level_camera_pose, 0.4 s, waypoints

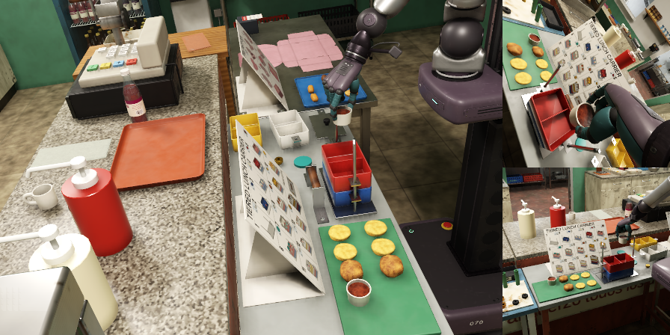R 167 619 1119, -5 100 7, -77 0 -63, 28, tips 15 18 124, 15 77 125, 6 45 63, -10 42 56, -22 41 51. Base. Camera 872, -7 56 82, 99 13 0
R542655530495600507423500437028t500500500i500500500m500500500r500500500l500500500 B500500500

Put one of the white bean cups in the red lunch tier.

R541678534495600507423501437014t501515497i502486498l501499501
